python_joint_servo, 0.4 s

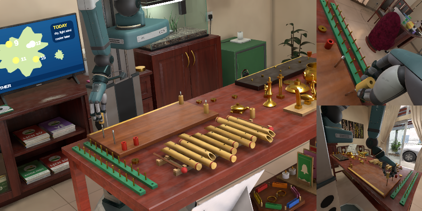R joints 73 53 137 -47 0, 185 -361 895, 0 0 -100, 29 -96 0, 14, tips 15 30 124, 24 59 126, 6 59 125. Torso joints 801. Base. Camera 1455 -1447 1551, -62 70 -36, 77 63 -10
arm.servo_j([1.277, 0.927, 2.393, -0.828, -0.003])
arm.gripper.move(0.014)
arm.move_thumb(0.015, 0.030, 0.124)
arm.move_index(0.024, 0.059, 0.126)
arm.move_middle(0.006, 0.059, 0.125)
torso.move(0.801)
base.move(0.000, 0.000, 0.000)

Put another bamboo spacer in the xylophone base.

arm.servo_j([1.277, 0.943, 2.384, -0.834, -0.002])
arm.gripper.move(0.000)
arm.move_thumb(0.018, 0.044, 0.120)
arm.move_index(0.022, 0.050, 0.123)
arm.move_middle(0.006, 0.054, 0.122)
